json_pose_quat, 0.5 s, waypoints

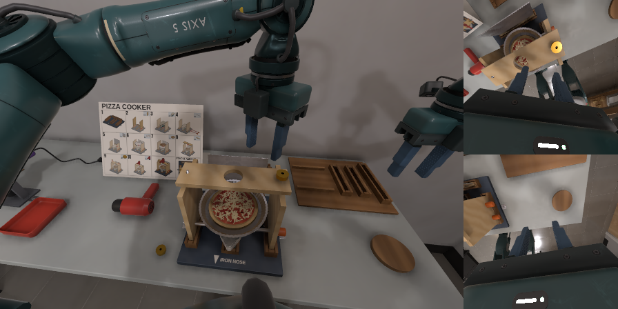R 416 -310 1055, -1 1 -100, 8 -100 -1, 45. L 401 -18 1099, 0 -1 -100, -62 -78 1, 48. Base. Camera 115 10 1297, 78 9 -61, 11 -99 0
{"right": {"position": [0.416, -0.310, 1.055], "rotation": [0.003, -0.999, -0.038, 0.004], "gripper": 0.045}, "left": {"position": [0.401, -0.018, 1.099], "rotation": [0.004, 0.945, -0.328, 0.001], "gripper": 0.048}, "base": [0.000, 0.000, 0.000]}

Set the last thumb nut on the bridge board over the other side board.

{"left": {"position": [0.355, 0.141, 1.059], "rotation": [0.002, 0.999, -0.034, -0.002], "gripper": 0.050}}
